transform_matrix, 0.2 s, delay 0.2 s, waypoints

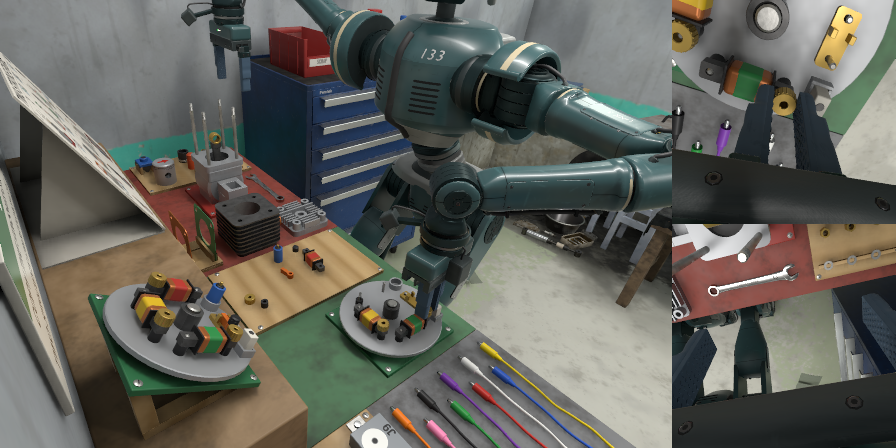R 356 -322 260, 0 0 -100, 0 -100 0, 110. L 366 332 59, 0 0 -100, -99 -13 0, 17. Base. Camera 805 614 525, -54 -64 -54, -78 62 5
right matrix: 1.000 -0.001 0.001 0.356 -0.001 -1.000 0.000 -0.322 0.001 0.000 -1.000 0.260; gripper: 0.110
left matrix: 0.125 -0.992 0.003 0.366 -0.992 -0.125 -0.001 0.332 0.002 -0.003 -1.000 0.059; gripper: 0.017
base: 0.000 0.000 0.000

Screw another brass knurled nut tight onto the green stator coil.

right matrix: 1.000 -0.001 0.000 0.356 -0.001 -1.000 0.000 -0.322 0.000 0.000 -1.000 0.259
left matrix: -0.706 -0.709 0.001 0.366 -0.709 0.706 -0.003 0.332 0.001 -0.003 -1.000 0.057; gripper: 0.000
